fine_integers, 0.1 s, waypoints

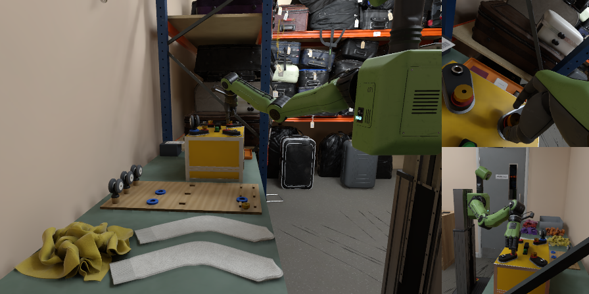R 460 -711 237, 3 0 -100, -13 -99 0, 21, tips 15 22 125, 15 72 126, 6 43 74, -10 40 66. Base. Camera 491 698 391, 1 -98 -20, -100 0 0
46001,-71146,23684,31322,-2082,531,2068,1496,2198,12471,1532,7186,12560,618,4346,7412,-979,4039,6601,0,0,0

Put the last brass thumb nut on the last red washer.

45968,-71163,23685,31340,-2074,467,2019,1525,2257,12470,1527,7130,12554,623,4336,7459,-979,4032,6532,0,0,-5
